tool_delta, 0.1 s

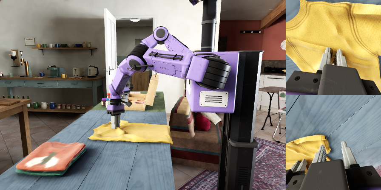R -131 296 1209, 0 100 -1, 60 1 80, 42. L -152 372 1016, -1 99 -15, 60 13 79, 17. Base. Camera 1197, 0 19 98, 100 0 0

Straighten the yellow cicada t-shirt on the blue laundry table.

R500500500 L499519496491506500500 B500500500
